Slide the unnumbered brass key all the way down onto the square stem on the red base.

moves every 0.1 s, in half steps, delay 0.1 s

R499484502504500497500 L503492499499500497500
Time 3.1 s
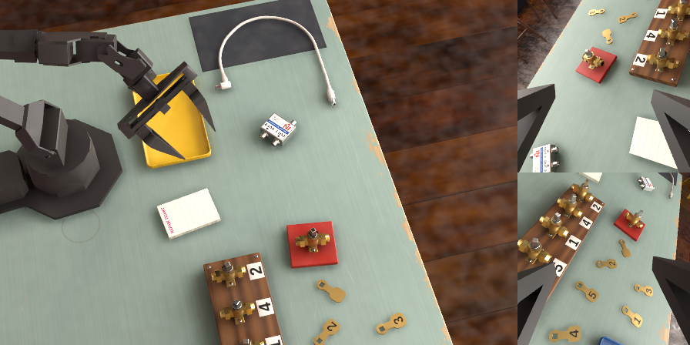C559 R518798338477560577574459554066 L471796439563565459426537445066

L512492495500502500500
L525494486498506504500
L552498473498510513500
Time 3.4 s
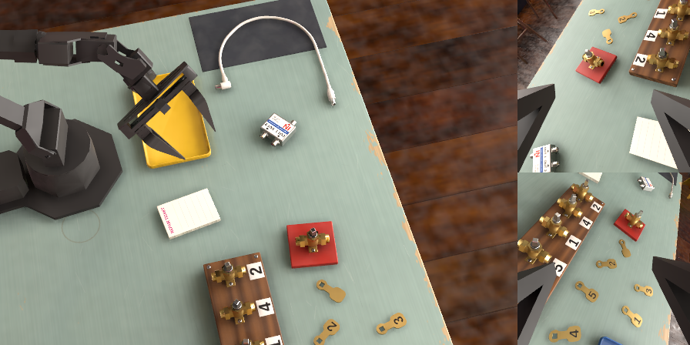C559 R518798338477560577574459554066 L471796439563565459425537445066

L579502459497516519500
L603514447498520526500
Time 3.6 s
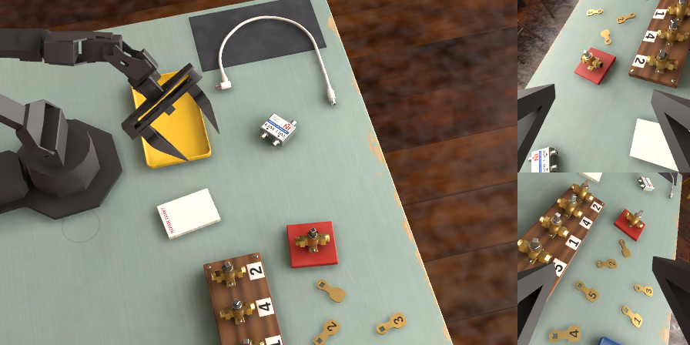C559 R518798338477560577574459554066 L474796437561567457424535446066

L625530435497522528494
L635546429498522530500
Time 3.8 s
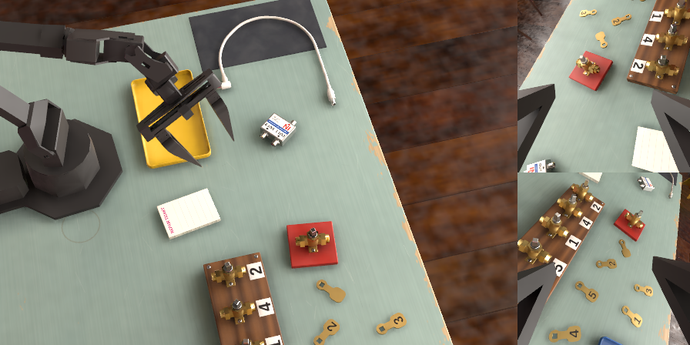C559 R518798338477560577574459554066 L480797434554570454419530449066

L639558425497522528490
L636570423498520526500
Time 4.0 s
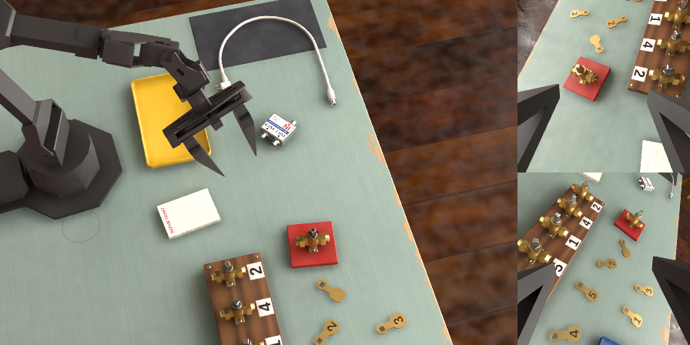C559 R518798338477560577574459554066 L490800429546575451414523454060

L631578423497518523491
L623584426497518519500
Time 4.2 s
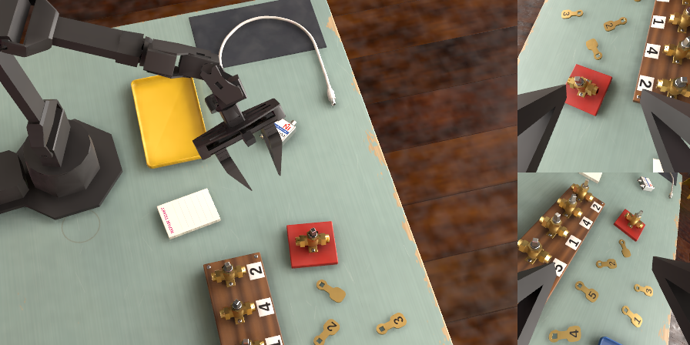C559 R518798338477560577574459554066 L500806424537578449410516459051

L611584431496516516497
L591576441498514513500
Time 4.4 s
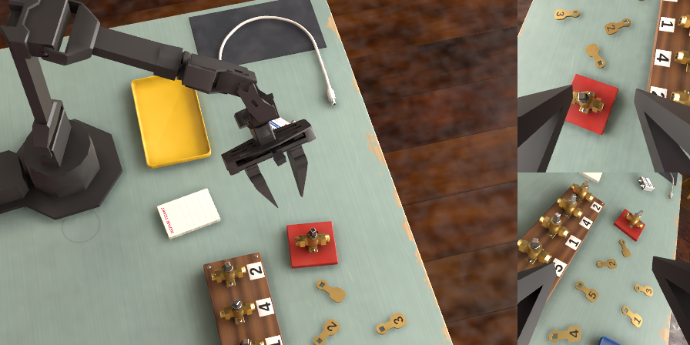C559 R518798338477560577574459554066 L510813418530580447408510463042

L570564450497510510500
L550546463497508505500
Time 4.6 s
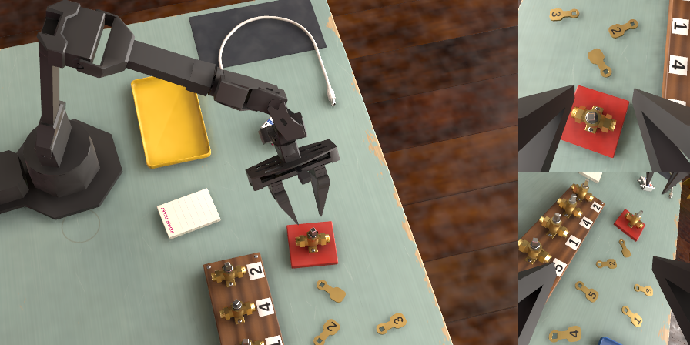C559 R518798338477560577574459554066 L517820414524581446406505466040

L536528473498506504500
L522512482
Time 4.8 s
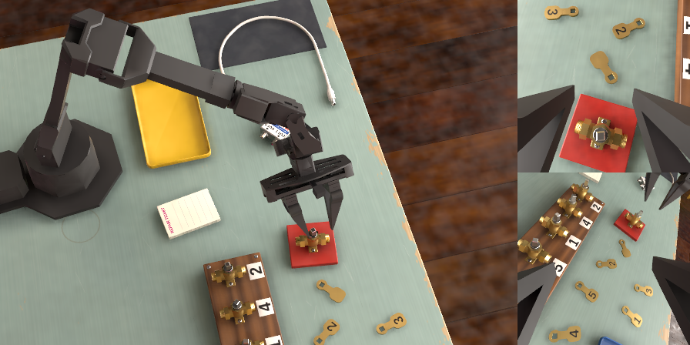C559 R518798338477560577574459554066 L521825411520581446405503468040

L514498489498502499500
hold
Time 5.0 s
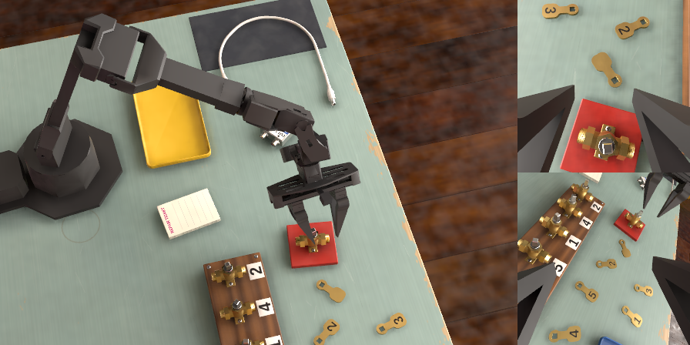C559 R518798338477560577574459554066 L523828409518582445405501470040

hold
L508486493499500497496
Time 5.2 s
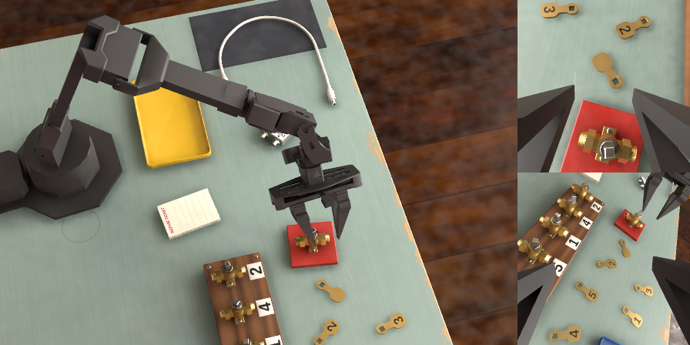C559 R518798338477560577574459554066 L523828409518582445405501470040

L510492489502494496500
L514498482505488498500
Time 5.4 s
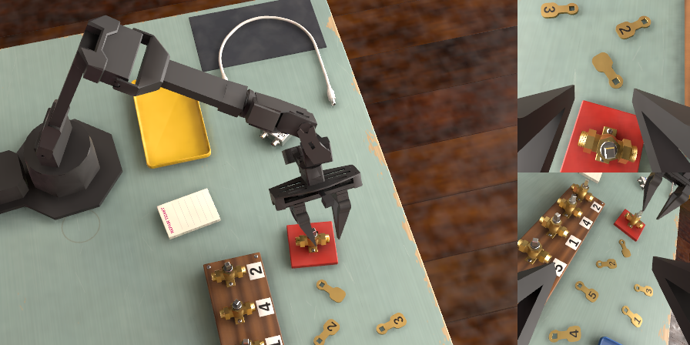C559 R518798338477560577574459554066 L523828409518582445405501470036

L515508470510478498500
L517518457514472503500
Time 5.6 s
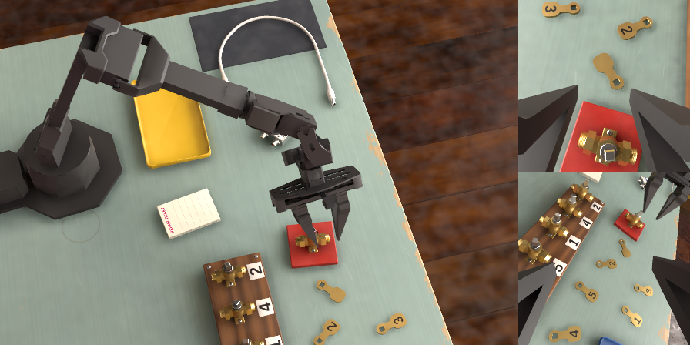C559 R518798338477560577574459554066 L524829408519582447405501467036

L517528448518468505500
L517536444520466505500
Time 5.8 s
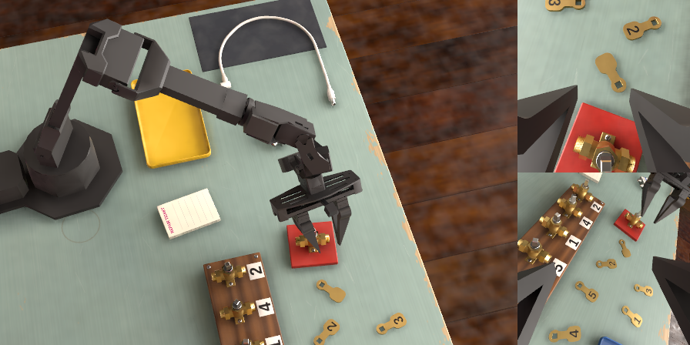C559 R518798338477560577574459554066 L524831406521585451408500460036

L517540448521466504500
L516542454520468501500
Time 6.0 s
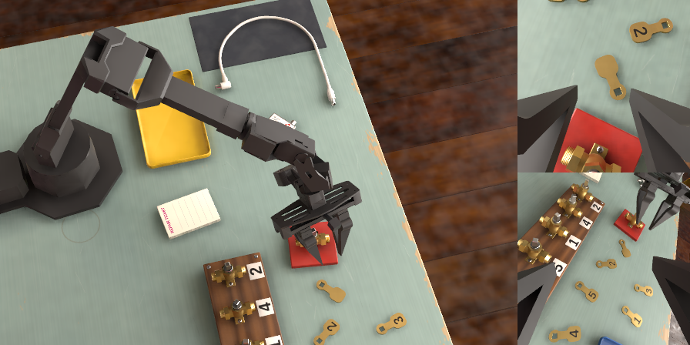C559 R518798338477560577574459554066 L525835402523588458413500451036

L516538463515474501500
L514532473512482499500
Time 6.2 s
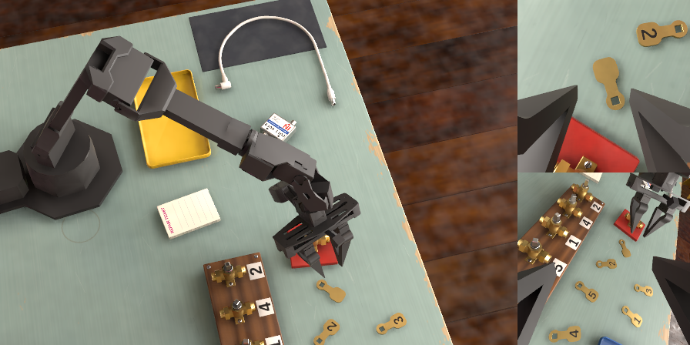C559 R518798338477560577574459554066 L525839399525591466418501443036

L506526483507492499500
L501520489503498499500
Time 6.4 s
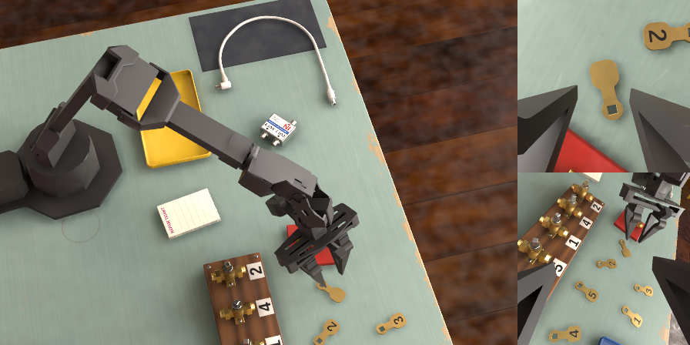C559 R518798338477560577574459554066 L526843397525592471422502438036

L499510493
hold
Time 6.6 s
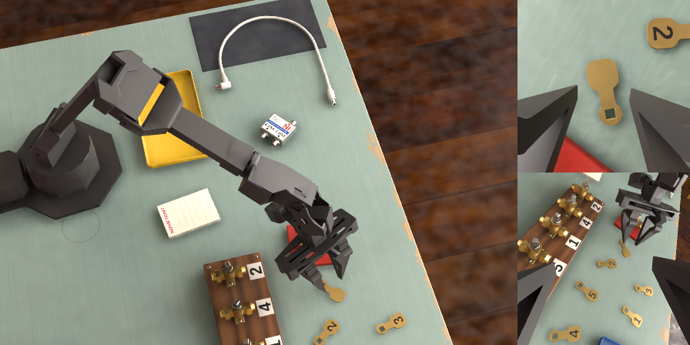C559 R518798338477560577574459554066 L526845396525593473422503437036

hold
hold
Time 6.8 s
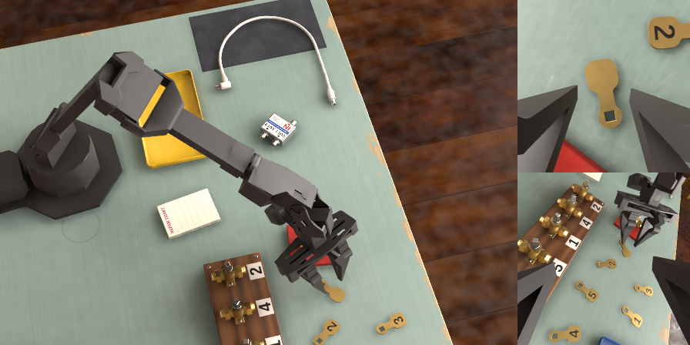C559 R518798338477560577573459554066 L526846396525593473422503437036

L504502496498500499500
L507506495
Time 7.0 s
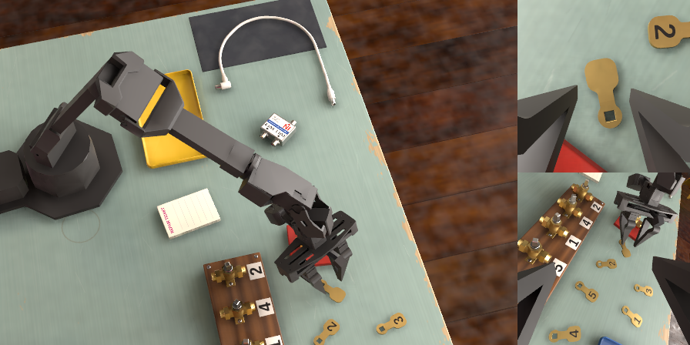C559 R518798338477560577573459554066 L526846396525593473422503437036

L506512496
L506510496498500499500
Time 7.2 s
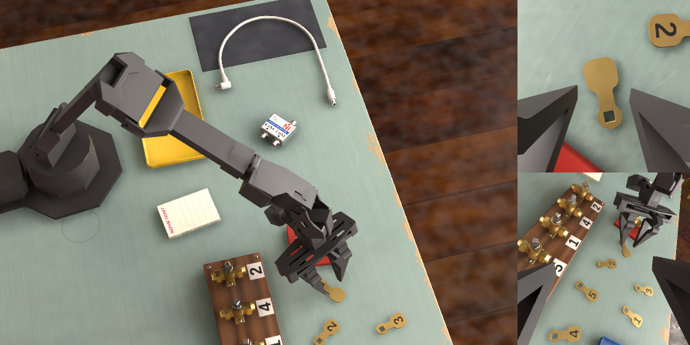C559 R518798338477560577573459554066 L525848396525593473422502437036

L506506496498500499500
L504504497
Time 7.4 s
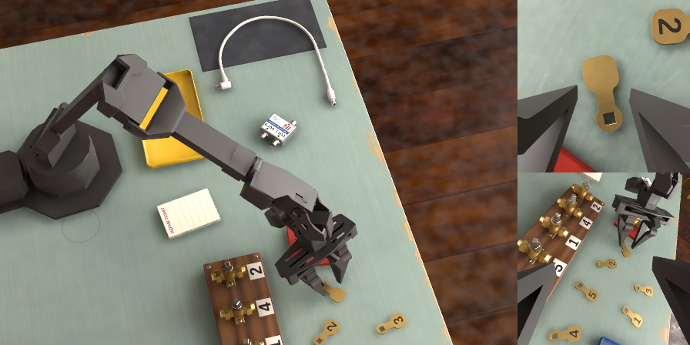C559 R518798338477560577573459554066 L525849396524593473422502437036

L505498498498500499500
hold
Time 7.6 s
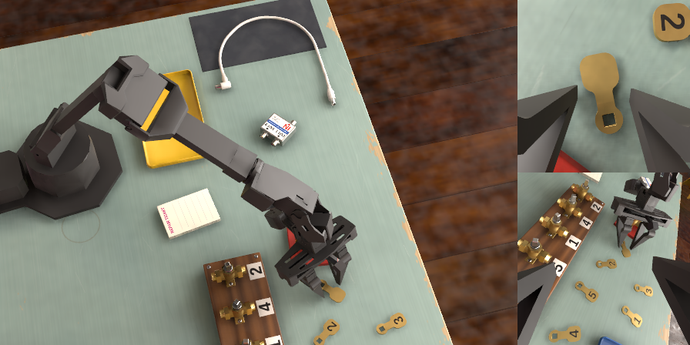C559 R518798338477560577573459554066 L525850396524593473422501437036

L505496498498500499464
hold
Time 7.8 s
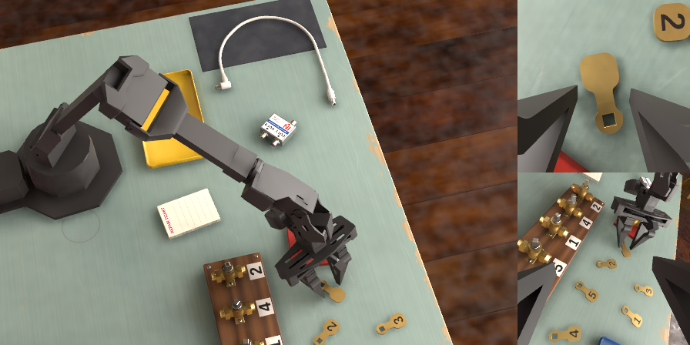C559 R518798338477560577573459554066 L525850396524593473422501437036

hold
hold
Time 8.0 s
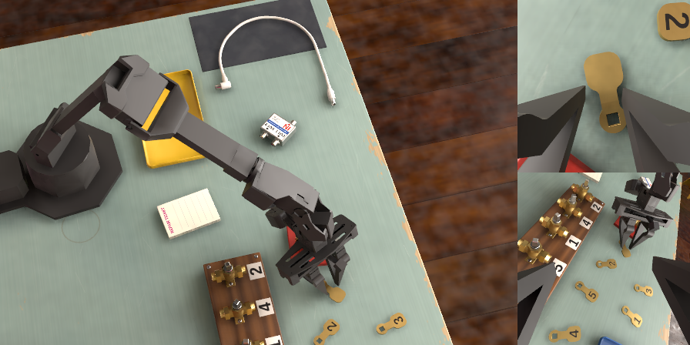C559 R518798338477560577573459554066 L526850397524593473422501437021

hold
hold
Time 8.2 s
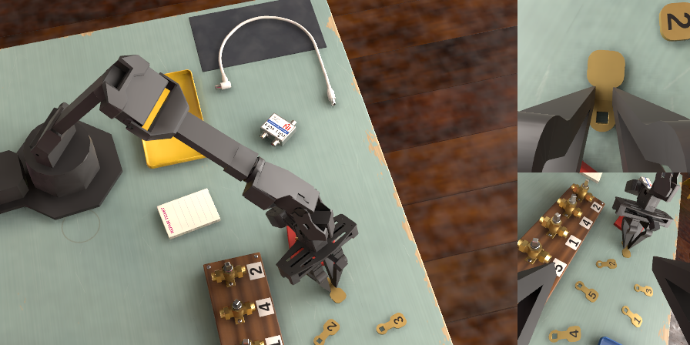C559 R518798338477560577573459554066 L526851397524593473422501437011

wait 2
L509454496496500494500
L516414499495500488500
L516386504493504487500
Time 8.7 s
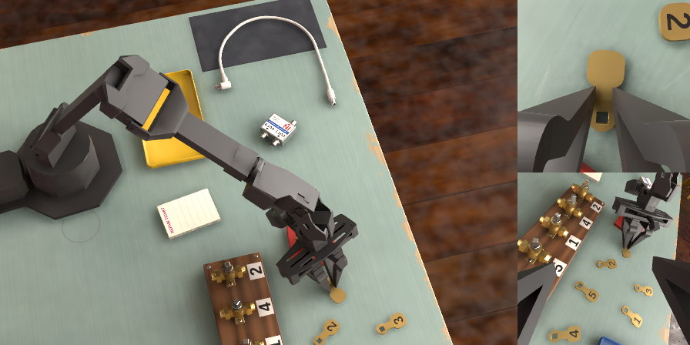C559 R518798338477560577573459554066 L526850397524593473422501437011

L516362508492510485500
L508350520492516485500
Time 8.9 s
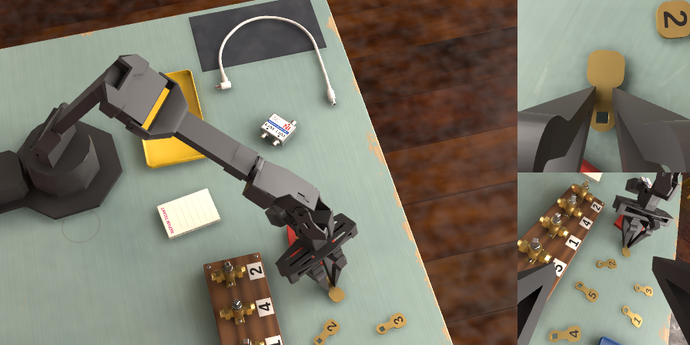C559 R518798338477560577573459554066 L525849397523594473422501437011

L495356531491520487500
L488364546492522489500
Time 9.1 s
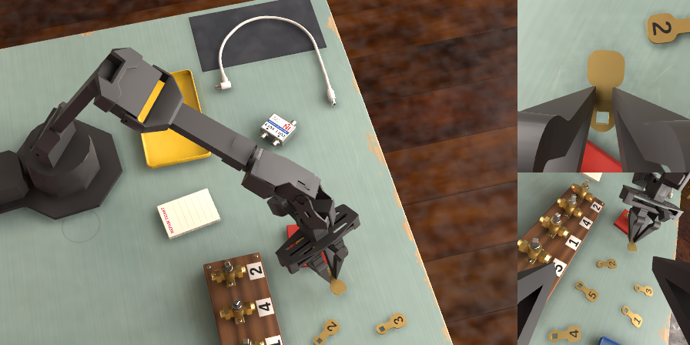C559 R518798338477560577573459554066 L525842399523593471419501441011

L484374559492522489500
L477398567492520489500
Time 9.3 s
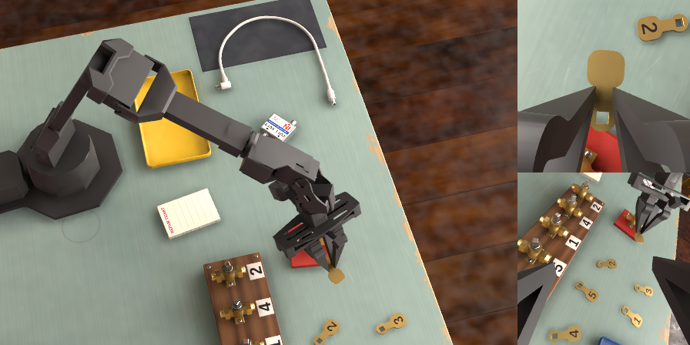C559 R518798338477560577573459554066 L525835401522592468416501446011

L477424567494518490500
L482470558496512496500
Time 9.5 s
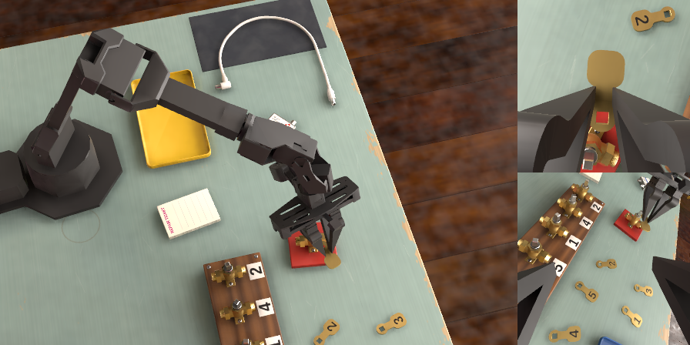C559 R518798338477560577573459554066 L523829406520592466413501452011

L486510545497506501500
L492524529
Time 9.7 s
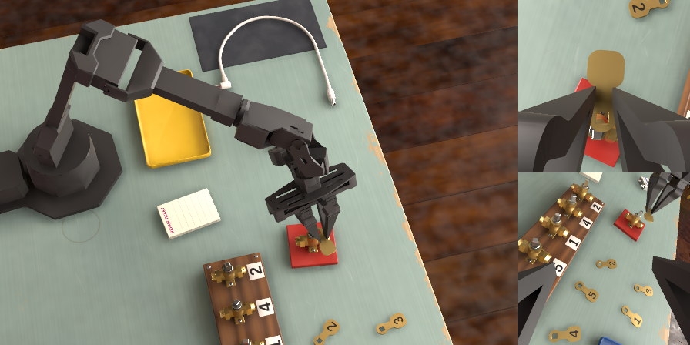C559 R518798338477560577573459554066 L521828411519592465410501456011

L496520516
L501512507
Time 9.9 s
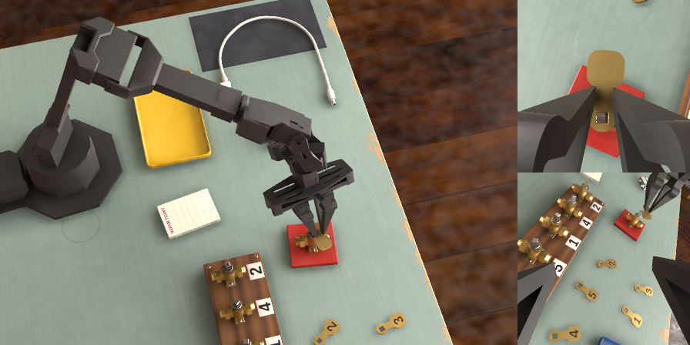C559 R518798338477560577573459554066 L520831414517592464410500457011

L501504503498498499500
L502500501
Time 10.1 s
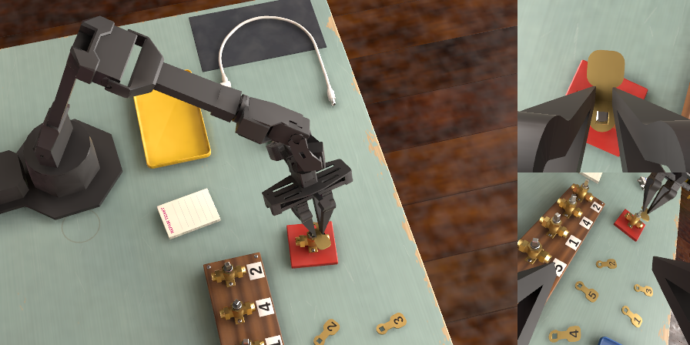C559 R518798338477560577573459554066 L520832415517592464410500457011

hold
hold
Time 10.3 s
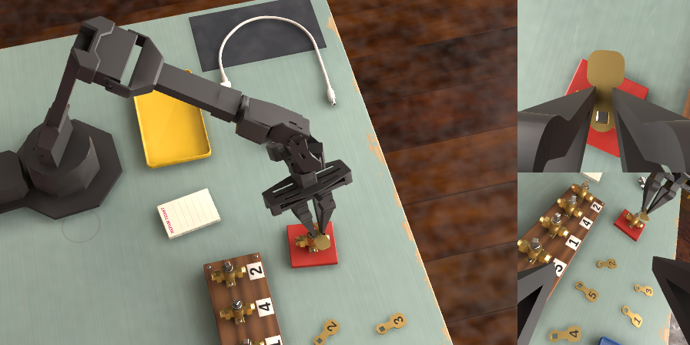C559 R518798338477560577573459554066 L520833415517592464410500456011

L503496499
L505498498500500500500
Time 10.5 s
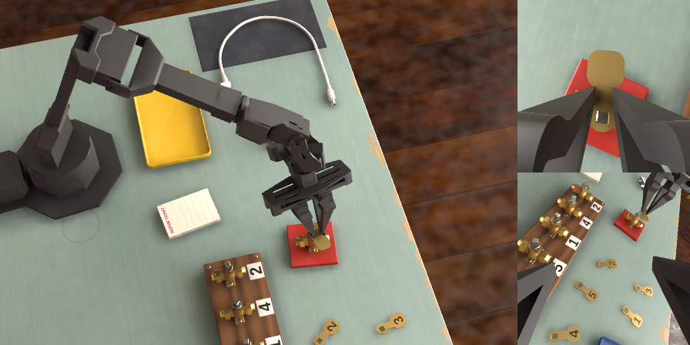C559 R518798338477560577573459554066 L520833415517592464410500456011

L505500498
L505502498
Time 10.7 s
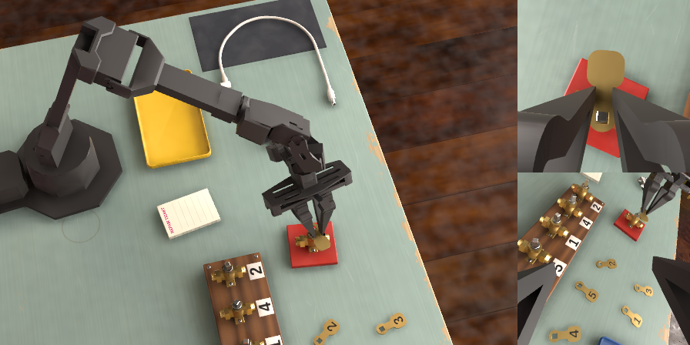C559 R518798338477560577573459554066 L520834415516592464410499456011

hold
L505494498
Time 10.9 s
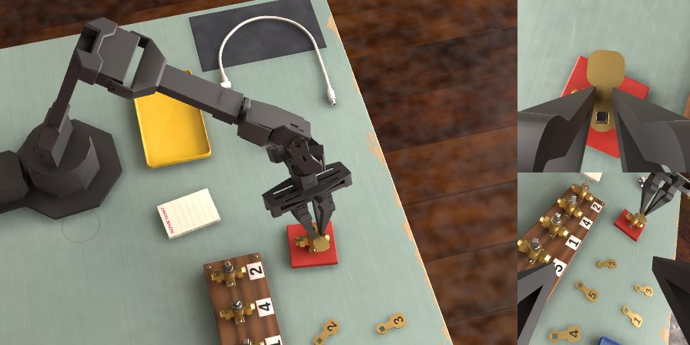C559 R518798338477560577573459554066 L520835415516592465410499456011

L505494498499500497500
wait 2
L508496497
hold
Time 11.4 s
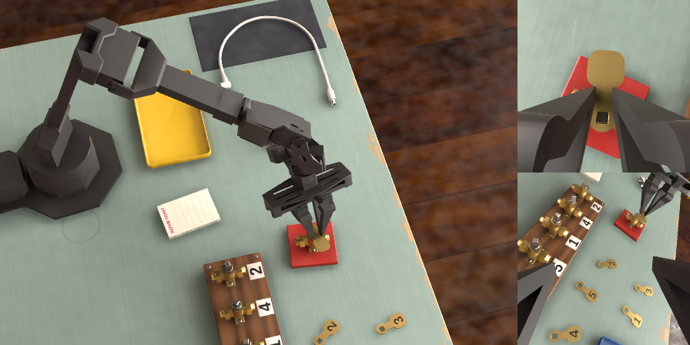C559 R518798338477560577573459554066 L520835415516592465410499456011

L508498497
L509500496
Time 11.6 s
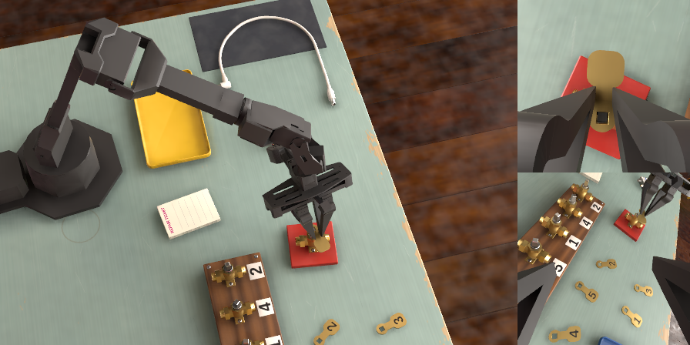C559 R518798338477560577573459554066 L520835415516592465410499456011

hold
hold
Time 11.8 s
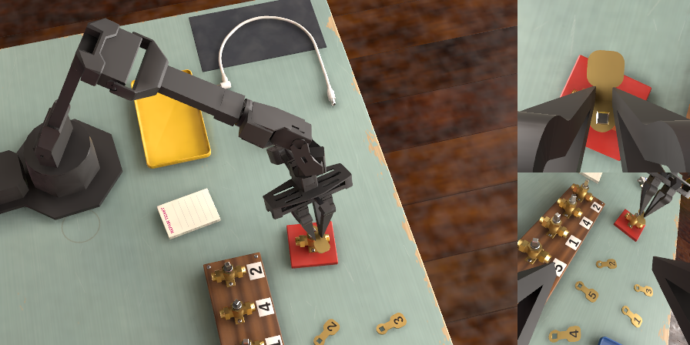C559 R518798338477560577573459554066 L520836415515592465410498456011

hold
hold
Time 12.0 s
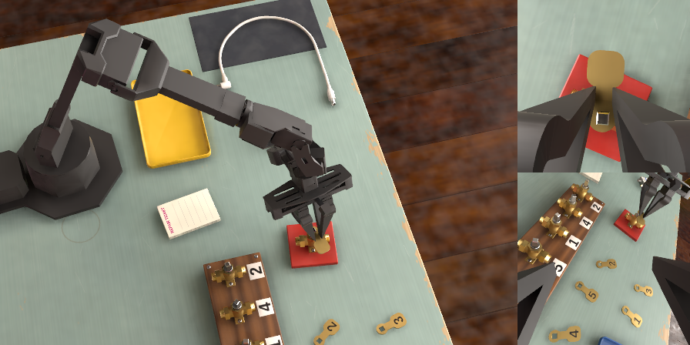C559 R518798338477560577573459554066 L520836415515592465410498456011

L508490497
L508494497
L508498497499502497500
L508502497
L508504497
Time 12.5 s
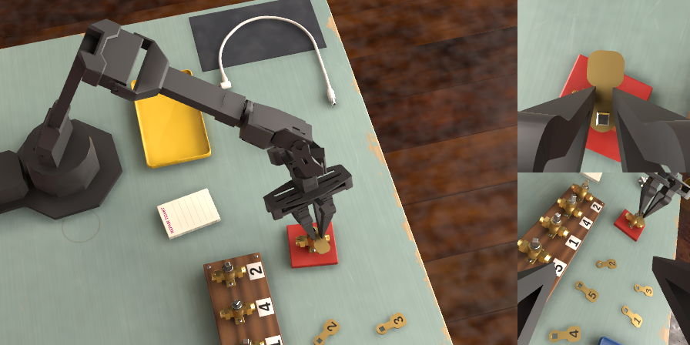C559 R518798338477560577573459554066 L520837415515592465410498457011

L508500497
hold
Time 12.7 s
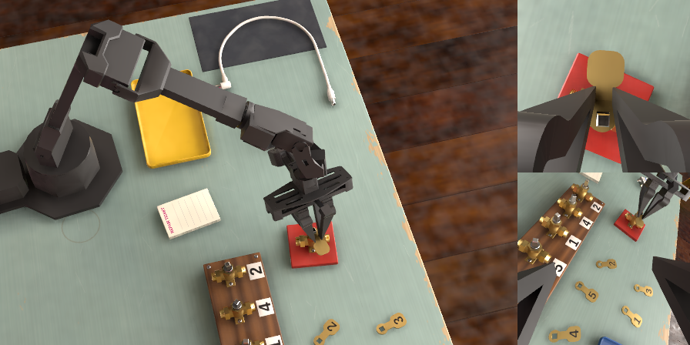C559 R518798338477560577573459554066 L520838415514593465410498457011

hold
L507494499499498497528
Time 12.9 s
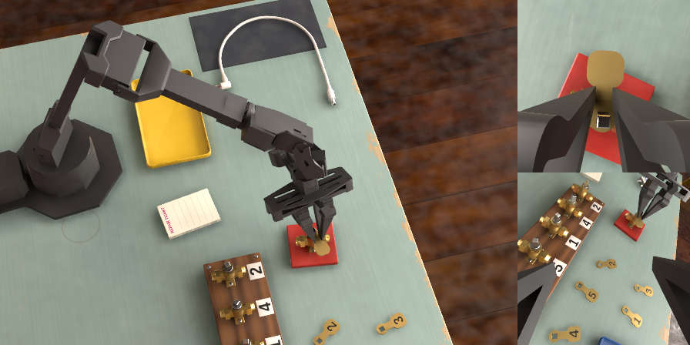C559 R518798338477560577573459554066 L520838415514593465410498457011

hold
hold
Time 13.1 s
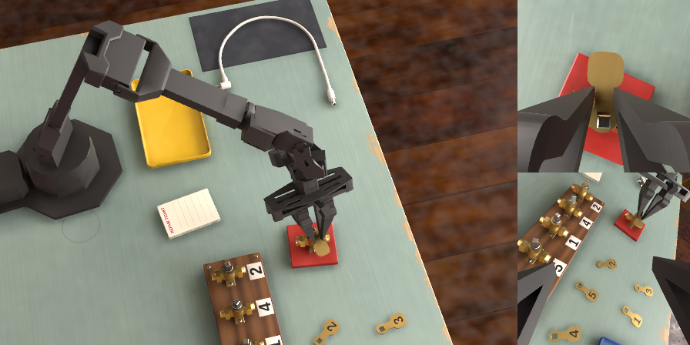C559 R518798338477560577573459554066 L520838415514593465410498457017

hold
L505492498
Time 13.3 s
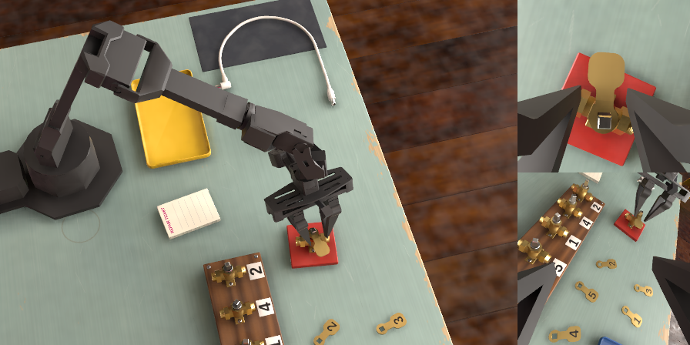C559 R518798338477560577573459554066 L520839415515593465410498457035

hold
L507472499498500495500
L511434501498500490500
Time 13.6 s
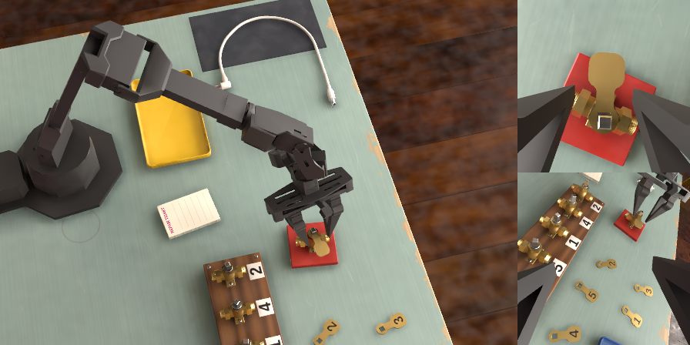C559 R518798338477560577573459554066 L520839415515593465410498457039

L512400504
L511370505497498487500
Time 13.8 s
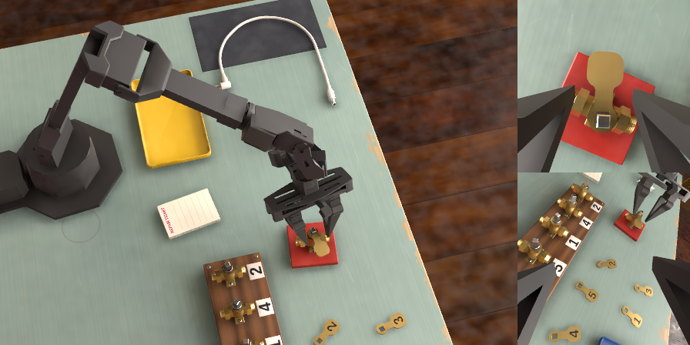C559 R518798338477560577573459554066 L520838415514593465410497457039

L509350509
L505348512
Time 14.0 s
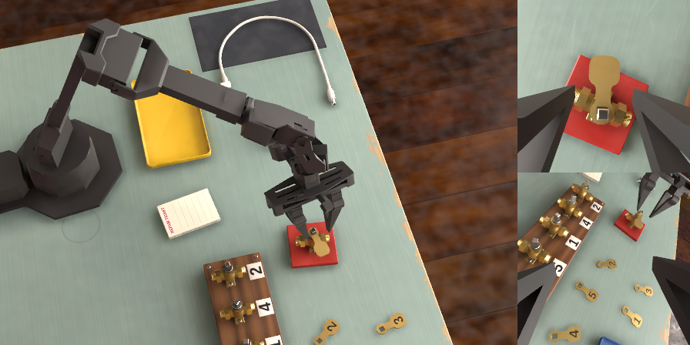C559 R518798338477560577573459554066 L520832415514593465410497457039

L503352517
L500354518497498487500
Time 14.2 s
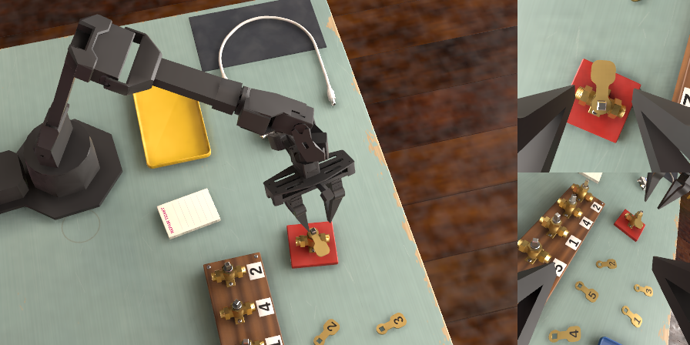C559 R518798338477560577573459554066 L520824416514593465410498457039

L498366517
L497382514
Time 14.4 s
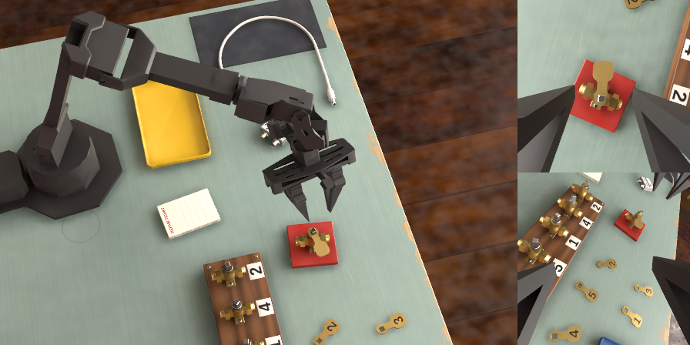C559 R518798338477560577573459554066 L520817417515593465410498456039

L496404512
hold
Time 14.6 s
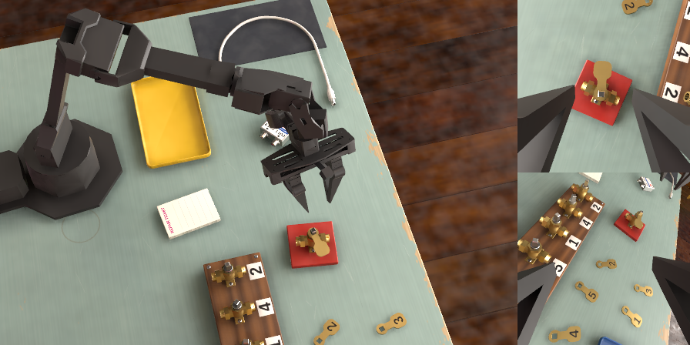C559 R518798338477560577573459554066 L519812418515593465410498456039

hold
hold
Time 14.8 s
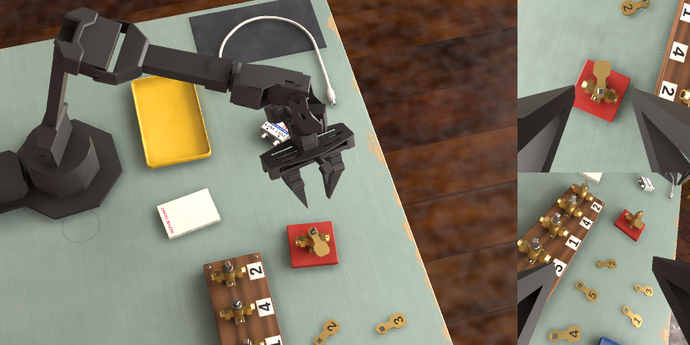C559 R518798338477560577573459554066 L519810419515593465410498456039

hold
hold
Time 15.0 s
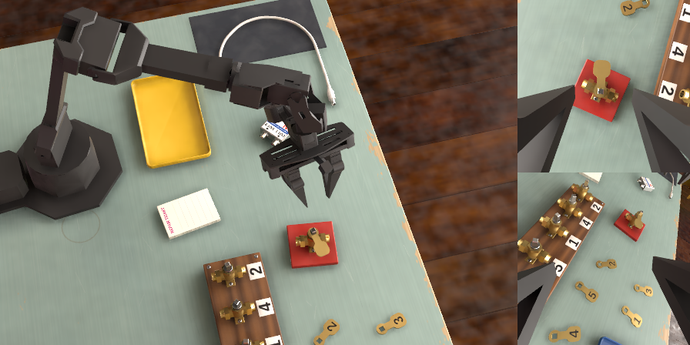C559 R518798338477560577573459554066 L519810419515593465410498456039

hold
hold
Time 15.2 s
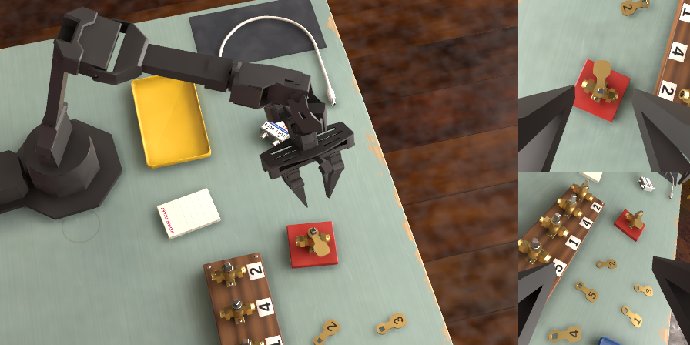C559 R518798338477560577573459554066 L519810419515593465410498456039

hold
hold
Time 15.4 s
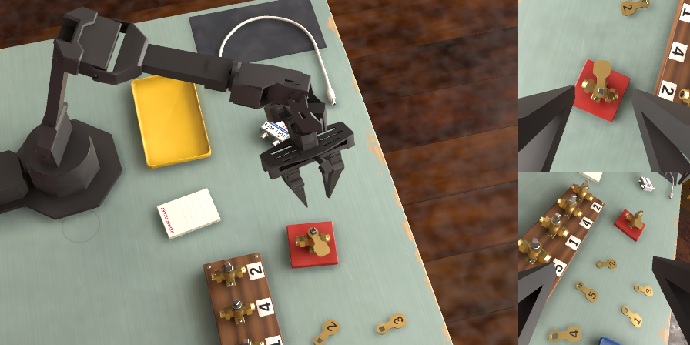C559 R518798338477560577573459554066 L519810419515593465410498456039

hold
hold
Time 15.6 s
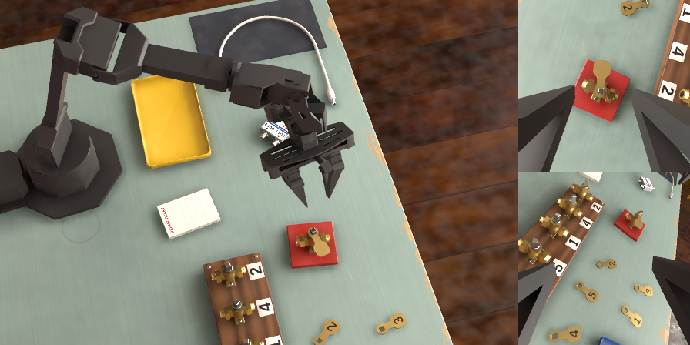C559 R518798338477560577573459554066 L519810419515593465410498456039

done
